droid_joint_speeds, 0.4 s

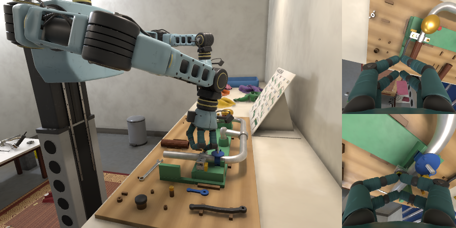R joints 78 19 -103 79 -92 82 -60, 450 -90 78, -18 -11 -98, 51 -86 0, 0, tips 19 -8 110, 19 9 109, -19 7 108, -19 -6 108. L joints 78 84 -84 115 -93 86 -45, 404 367 205, 0 0 -100, 25 -97 0, 0, tips 19 10 130, 19 -6 128, -19 -7 128, -19 9 129. Torso joints 748. Base. Camera 564 -675 364, -30 92 -26, 95 30 -6

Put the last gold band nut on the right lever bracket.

[-0.04, 0.04, 0.05, 0.00, 0.05, -0.04, 0.48, 1.00, 0.000, 0.000, 0.000, 0.000, 0.000, 0.000, 0.000, -0.003, -0.001, 0.000, 0.000, 0.000, 0.00, 0.00, 0.00, 0.00, 0.00, 0.00, 0.00, 1.00, 0.000, -0.067, -0.043, 0.000, 0.090, -0.070, 0.000, 0.089, -0.070, 0.000, -0.092, -0.070, 0.000, 0.000, 0.000, 0.000]
